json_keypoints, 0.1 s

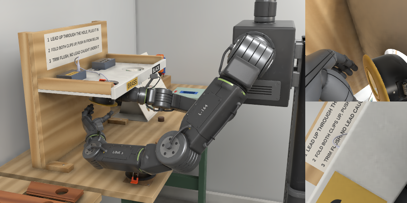R 562 67 274, 56 80 23, 82 -57 -3, 71, tips 5 -3 104, 15 79 106, 5 83 106, -10 85 103, -24 89 85. L 573 97 197, -16 -93 35, -98 11 -14, 68, tips 13 1 105, 18 -80 105, 3 -80 105, -10 -80 102, -24 -80 90. Base. Camera 1 1207 588, 31 -91 -28, -95 -32 -1
{"right": {"points": [494.8, -28.3, 246.5, 524.5, 93.2, 274.9, 599.1, 41.7, 272.5], "thumb": [5.2, -2.5, 104.3], "index": [14.9, 78.6, 106.3], "middle": [4.6, 82.9, 106.0], "ring": [-9.7, 85.1, 103.2], "little": [-23.6, 88.9, 84.9]}, "left": {"points": [591.5, 207.9, 155.6, 529.9, 101.8, 190.9, 616.0, 92.0, 203.3], "thumb": [12.7, 0.6, 104.9], "index": [17.7, -79.6, 105.3], "middle": [3.4, -79.5, 105.2], "ring": [-10.4, -80.0, 102.0], "little": [-23.5, -80.5, 89.6]}, "base": [0.0, 0.0, 0.000]}

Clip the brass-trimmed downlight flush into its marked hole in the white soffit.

{"right": {"points": [494.3, -28.3, 247.1, 530.0, 89.0, 275.4, 592.4, 46.0, 273.5], "thumb": [8.8, 31.3, 104.2], "index": [14.4, 64.7, 107.2], "middle": [4.9, 70.0, 105.5], "ring": [-9.1, 79.2, 104.1]}, "left": {"points": [594.0, 191.9, 169.4, 530.2, 87.0, 204.7, 616.1, 76.6, 219.9], "thumb": [12.8, 0.9, 104.9], "index": [17.6, -79.8, 105.2], "middle": [3.4, -79.1, 105.3], "ring": [-10.5, -79.5, 102.0], "little": [-23.5, -81.2, 89.4]}, "base": [0.1, 0.0, 0.000]}
